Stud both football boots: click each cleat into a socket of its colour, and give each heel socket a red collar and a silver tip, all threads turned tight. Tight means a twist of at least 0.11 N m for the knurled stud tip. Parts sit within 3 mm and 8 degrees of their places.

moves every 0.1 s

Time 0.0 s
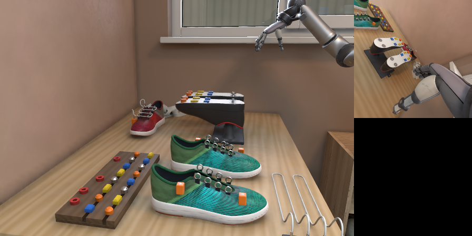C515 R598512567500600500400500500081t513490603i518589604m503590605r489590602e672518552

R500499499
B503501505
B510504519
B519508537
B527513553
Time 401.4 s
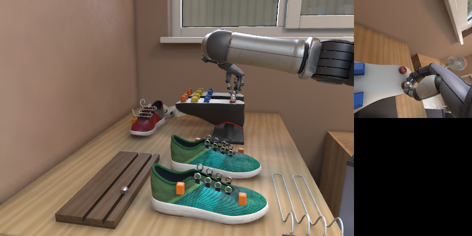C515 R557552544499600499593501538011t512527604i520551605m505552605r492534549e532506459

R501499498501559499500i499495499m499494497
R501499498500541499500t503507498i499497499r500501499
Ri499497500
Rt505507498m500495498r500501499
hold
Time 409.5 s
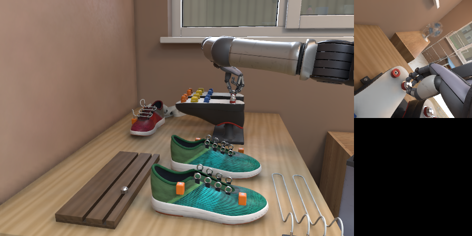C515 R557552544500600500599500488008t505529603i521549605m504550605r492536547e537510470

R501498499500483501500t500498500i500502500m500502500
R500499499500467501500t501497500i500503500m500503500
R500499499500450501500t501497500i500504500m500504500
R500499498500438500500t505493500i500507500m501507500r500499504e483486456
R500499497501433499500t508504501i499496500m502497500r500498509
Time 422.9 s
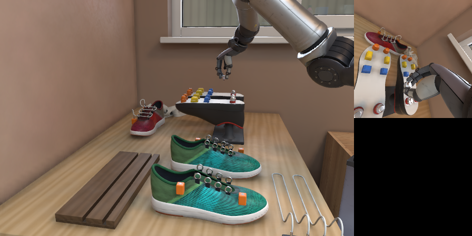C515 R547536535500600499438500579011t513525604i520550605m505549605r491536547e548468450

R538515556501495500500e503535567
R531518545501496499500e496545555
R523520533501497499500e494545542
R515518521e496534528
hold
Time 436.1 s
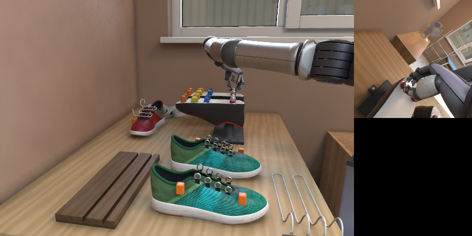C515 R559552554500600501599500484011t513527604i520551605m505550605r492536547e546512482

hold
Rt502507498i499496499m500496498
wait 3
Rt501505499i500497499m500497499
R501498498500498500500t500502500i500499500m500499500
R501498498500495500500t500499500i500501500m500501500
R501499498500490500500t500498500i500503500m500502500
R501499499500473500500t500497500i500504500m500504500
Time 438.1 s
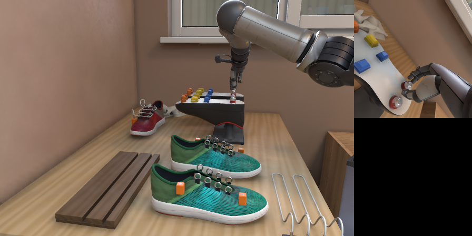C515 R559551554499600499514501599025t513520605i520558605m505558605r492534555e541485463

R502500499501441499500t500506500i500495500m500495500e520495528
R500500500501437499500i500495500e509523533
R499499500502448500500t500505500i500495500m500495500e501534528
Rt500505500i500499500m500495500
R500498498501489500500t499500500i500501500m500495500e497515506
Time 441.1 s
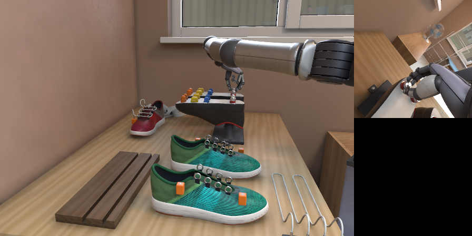C515 R559552554500600501599500486014t512525605i520552605m505551606r491536547e544511481

R500499499499453500500t500497500i500505500m500505500r500499501
R500499497500438500500t501496500i500504500m500505500r501499504
R500499497500432500500m500504500r501498505
R501499497501432500500t501499500r500499505
R501498499501434499500i500501500r500500505
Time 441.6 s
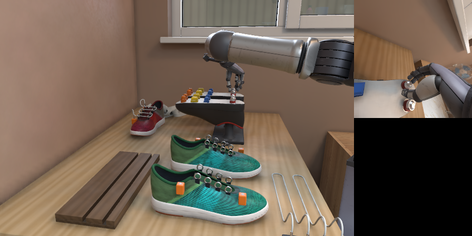C515 R559552554498600499578502562025t513520605i520557605m505558605r492534552e535504464

R502498499501438499500
R502498499501442499500r500500502
R503498499501445499500e523453509
R503499500502445499500
R503499500502445499500t500503500i500498500m500498500
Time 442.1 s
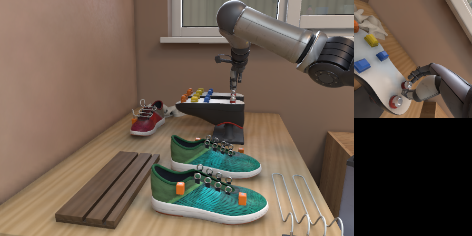C515 R559552554499600499506501600025t513521605i520558605m505558605r492534555e540485463

R502500500501441499500t500506500i500494500m500494500e520493528
R500499500501437499500t500506500e512518534
R500499500501448500500t500506500i500494500m500494500e504528529
Rt500506500i500499500m500494500
R500499498501489500500t500501500m500494500
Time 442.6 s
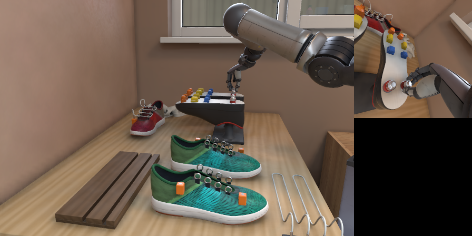C515 R560552555500600500437500578013t513526605i520552606m505551606r492534555e545488474

R500499498501501500500t500505498i499496499m500499499
R500499498500519500500t500510496i499494498m500497497r500500499
R500499498500540500500t500511496m500496497r500500497
R500498498500555500500t500510497
R500498498500560500500r500500498
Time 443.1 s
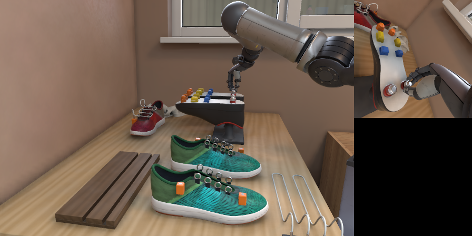C515 R559552554500600499465501594011t512527604i520552605m506551605r492534553e543487468

R500498498501558500500t501510497i499495499m499495498r500500498e480514474
R500498499501556500500t502511497i499494499m499494498r500500498
R500498499501555500500t502512496m499493497r500500498
R500499499501558500500i498493498r500500498
R501499499501562500500r500501498
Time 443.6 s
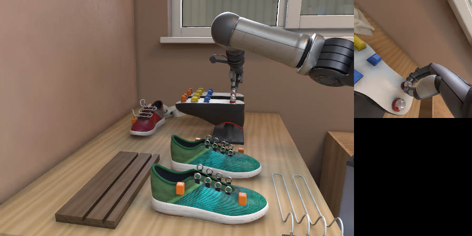C515 R559552554500600499535501594011t512528604i521551606m505551605r492534550e535496460

R501499499501566500500r500501498
R501499499500569500500
R501498499500571500500
R501498499500572500500r500501499
R502498499501560499500
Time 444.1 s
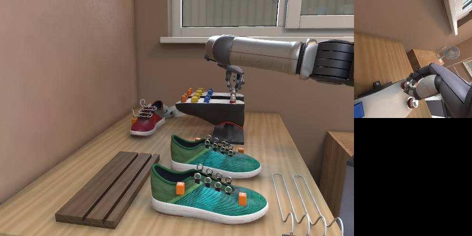C515 R559552555499600500599501517011t512528604i520551606m505551605r492535548e539509474

R502499498500538499500
hold
hold
hold
hold
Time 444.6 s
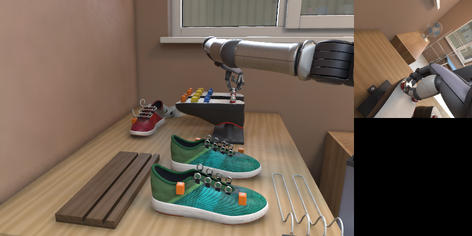C515 R559552555501600500599499483011t512527605i520550605m505550605r492536547e546512482

R501498498500499501500t502510498i500496499m500497499
R501498498500498501500t501503499i500499499m500499499
R501498498500495501500t500499500i500501500m500501500
R500499498500490501500t500498500i499503500m500502500
R500499499501472501500t500498499i500504500m500504500
R500500499501453501500t500497499i500505500m500505500
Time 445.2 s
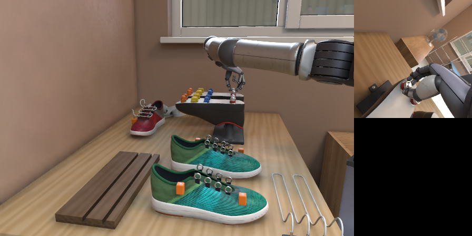C515 R560552555499600500600501501018t512523604i520554605m505553605r492536547e543511479

R500499498501438500500t500496500i500505500m500506500r500499504
R500499497500432499500t500498500
R500498497501432499500r500499505
R501499498501434499500m501501500r500499504
R501498499501438499500r500499504
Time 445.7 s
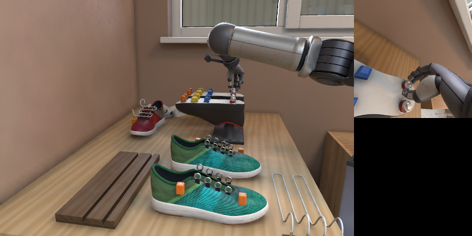C515 R559552554498600499558502581025t512521604i520558605m505558605r492534553e534501462

R502498499501442499500
R503498499501444499500
R503499499501445499500e528458517
R503500500501444499500t501501500i500498500m500499500e522479522
R501500500501441499500t501504500i500495500m500496500e517500528
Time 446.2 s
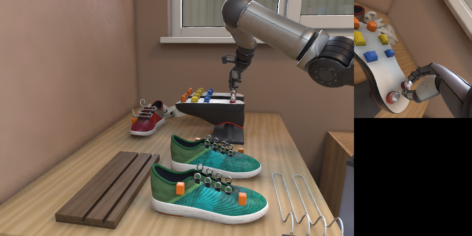C515 R559552554499600498491502600024t512521604i520558605m506558605r492534555e543483465

R500499500502437500500e511521534
R499498500502448500500t500504500i500495500m500496500e506527529
R500498499t500503500i500495500m500496500
R500498498501489500500t500503500i500499500m500496500e498514507
R500499498500501500500t500499500m500496500
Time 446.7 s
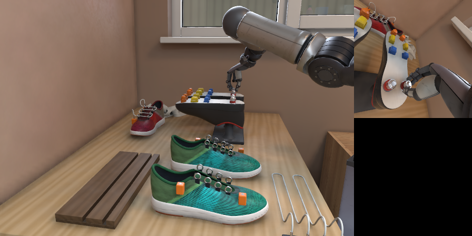C515 R559552555500600500435500576014t513525604i520552606m506552605r492534555e545490474

R500499498500519500500t499500500i500498499m499500500
R500500498500540500500t500505499i500495499m500498499
R500499498500555500500t500509498i499494498m500497498r500500497
R500499497500560500500t501508498i499495499
R500499498501558500500t502508498i499494498m500495498
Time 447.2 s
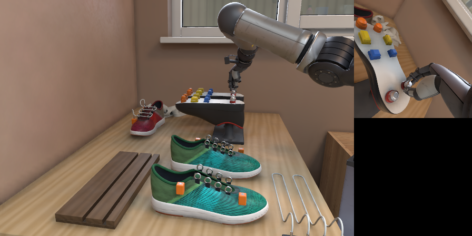C515 R559552554499600499490501599012t512527604i520552606m506552605r492534553e541488466

R500499499501557499500i499493498r500500498
R500499499501556499500t503509498i498492498m499494498r500500498
R500498499501559499500t503509497r500500498
R501499499500563500500r500500498
R501499499500567500500r500500498
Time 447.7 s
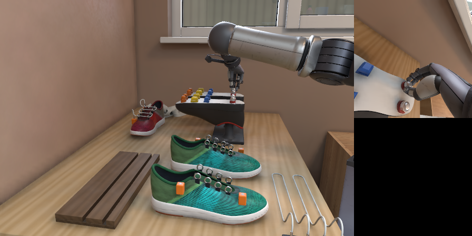C515 R559552554499600499566501575011t512527604i520551606m505551605r492534550e534501461

R501499499500570500500r500501498
R501498499500571499500
R501498499501572499500
R501498498501558499500r500501499
R501499498500536499500
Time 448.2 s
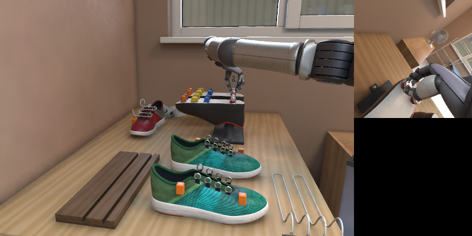C515 R559552555500600500600500491011t512527604i520550606m505551605r492535548e543511478

hold
hold
hold
hold
R501499498500499500500t501508498i499495498m500498499
R501499498500498500500t500502500i500499500m500499500
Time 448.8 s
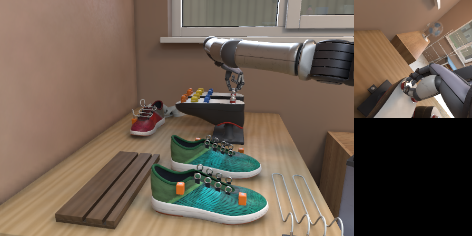C515 R559552555500600500599500484011t512526604i520550606m505550605r492536547e546512482

R501499498500495500500t500499500i500501500m500501500
R500499498500490500500t500498500i500503500m500503500
R500499498501472501500t500497500i500504500m500504500
R500499499501453500500t500496500i500505500m500505500
R500498498501438500500i500506500m500505500r500499504
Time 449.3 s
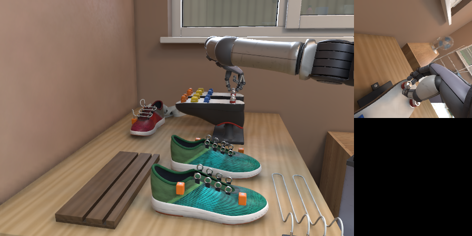C515 R559552555499600500598501518021t512521605i520555606m505555605r492535548e540510475

R500498497500433499500i500504500r500498505
R501498497500432499500r500498505
R501498498501434499500r500500504
R502498499501438499500r500500503
R502498499502442499500
